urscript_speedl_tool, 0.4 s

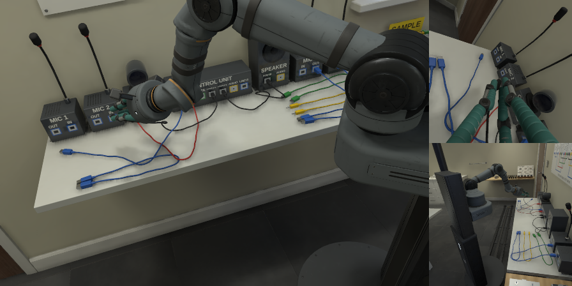R -331 486 773, -75 44 49, -37 -90 25, 15. Base. Camera 1389, -7 63 78, 99 11 0

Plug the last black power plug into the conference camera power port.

speedl(in_tool([-0.117, -0.037, -0.023, 0.01, -0.63, 0.31]), a=5)
rq_move(242)
set_base([0.000, 0.000, 0.000])
